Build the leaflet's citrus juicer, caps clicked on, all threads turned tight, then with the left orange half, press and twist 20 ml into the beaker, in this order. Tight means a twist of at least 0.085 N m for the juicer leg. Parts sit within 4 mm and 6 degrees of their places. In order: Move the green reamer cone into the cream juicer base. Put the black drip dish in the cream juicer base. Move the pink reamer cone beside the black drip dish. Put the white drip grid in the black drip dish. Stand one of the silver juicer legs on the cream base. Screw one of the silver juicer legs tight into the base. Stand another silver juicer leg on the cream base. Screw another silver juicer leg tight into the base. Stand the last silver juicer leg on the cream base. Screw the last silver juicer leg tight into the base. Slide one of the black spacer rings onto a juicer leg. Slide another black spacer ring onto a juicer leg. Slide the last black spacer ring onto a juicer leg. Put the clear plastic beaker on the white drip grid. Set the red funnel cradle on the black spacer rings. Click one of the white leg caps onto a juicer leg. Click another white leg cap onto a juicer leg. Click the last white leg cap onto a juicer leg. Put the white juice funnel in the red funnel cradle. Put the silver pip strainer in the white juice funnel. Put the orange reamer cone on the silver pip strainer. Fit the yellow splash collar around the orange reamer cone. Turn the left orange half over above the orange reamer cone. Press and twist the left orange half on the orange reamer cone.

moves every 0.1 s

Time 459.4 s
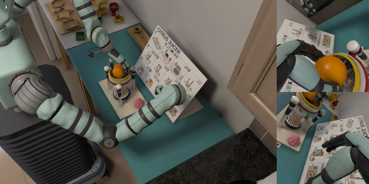C553 R519742413499600500479500598081t512492604i518586605m503586605e468731367 L472745462500600500405500530051t513492604i518429605m503428604e418645505

L498504503500455500500e507499468
L497504502500466500500e505496462
L497504502501493500500e502500486
L497504502501522500500e500506518
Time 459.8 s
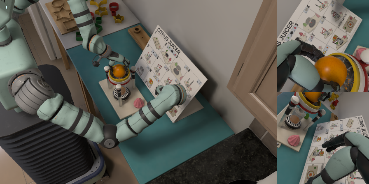C553 R519742413499600500479500598081t512492604i518586605m503586605e468731367 L472745462501600500401501488051t513492604i517429605m503428604e419643494

L497505503500540501500t503467492m501512499e498509534
L498504503499548501500e498512534
L498504503499550501500
L498504502500551500500
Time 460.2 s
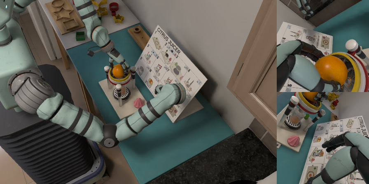C553 R518742414500600500479500598081t512492604i518586605m503586605e468731367 L472746462500600500414500552051t515492604i517429605m503429604e417646507

L499504501500552500500
L499504502500552501500
L499504502500552501500
L499503502500550501500
